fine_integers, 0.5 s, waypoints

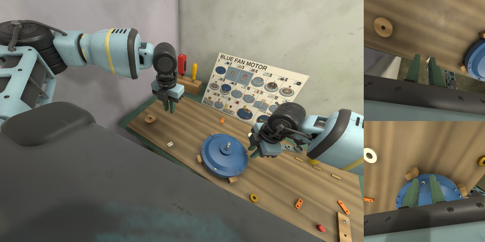R 452 -105 98, 1 2 -100, -90 -43 -2, 22. L 432 260 188, 0 1 -100, -2 -100 -1, 18. Base. Camera 113 36 574, 57 29 -77, 46 -89 0
45176,-10485,9777,-26340,16693,-10,2189,43203,26040,18833,-31339,328,36,1789,0,0,0

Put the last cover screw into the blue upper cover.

41937,-26691,11377,-30058,8865,88,2186,43183,25976,18844,-31331,327,37,1789,-2,0,0
